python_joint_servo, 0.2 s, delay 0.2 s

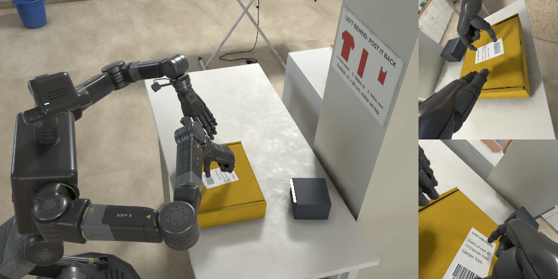R joints 105 26 -85 102 61 -83 71, 558 -34 107, -1 1 -100, 99 10 0, 43, tips 15 7 124, 15 86 126, 6 43 74, -10 41 66, -21 39 60. L joints 89 49 -56 102 92 -87 -9, 505 192 129, -7 12 -99, -49 86 14, 30, tips 56 -104 75, 27 -144 97, 4 -154 102, -18 -145 98, -40 -123 86. Torso joints 173. Base. Camera 256 -1066 1187, 19 73 -66, 97 -25 0
right.servo_j([1.827, 0.452, -1.477, 1.772, 1.063, -1.453, 1.231])
right.gripper.move(0.043)
right.move_thumb(0.015, 0.007, 0.124)
right.move_index(0.015, 0.086, 0.126)
right.move_middle(0.006, 0.043, 0.074)
right.move_ring(-0.010, 0.041, 0.066)
right.move_little(-0.021, 0.039, 0.060)
left.servo_j([1.546, 0.860, -0.985, 1.773, 1.611, -1.516, -0.166])
left.gripper.move(0.030)
left.move_thumb(0.056, -0.104, 0.075)
left.move_index(0.027, -0.144, 0.097)
left.move_middle(0.004, -0.154, 0.102)
left.move_ring(-0.018, -0.145, 0.098)
left.move_little(-0.040, -0.123, 0.086)
torso.move(0.173)
base.move(0.000, 0.000, 0.000)

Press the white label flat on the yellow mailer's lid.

right.servo_j([1.817, 0.462, -1.510, 1.808, 1.013, -1.427, 1.273])
right.move_ring(-0.010, 0.041, 0.065)
left.servo_j([1.547, 0.860, -0.985, 1.774, 1.611, -1.517, -0.165])
left.move_index(0.027, -0.143, 0.097)
left.move_middle(0.004, -0.153, 0.102)
left.move_ring(-0.018, -0.144, 0.098)
left.move_little(-0.040, -0.122, 0.086)
